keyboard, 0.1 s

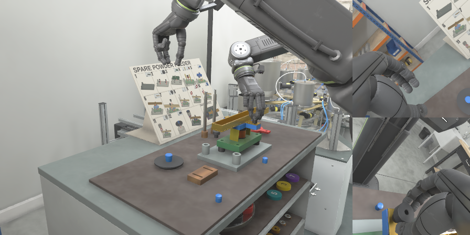R 240 253 869, 1 100 -6, 23 -7 -97, 24, tips 12 20 105, 20 57 106, 6 56 106, -8 34 56, -18 33 50. L -11 76 746, 0 100 0, 75 0 -66, 25, tips 13 -21 105, 20 -58 105, 5 -58 105, -8 -34 56, -18 -33 50. Base. Camera 397, 0 29 96, 100 0 0

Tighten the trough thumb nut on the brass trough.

R> e9 x16 thumb 1 7 -2 index 0 -3 -2 middle 0 -2 -1 little 0 0 -1
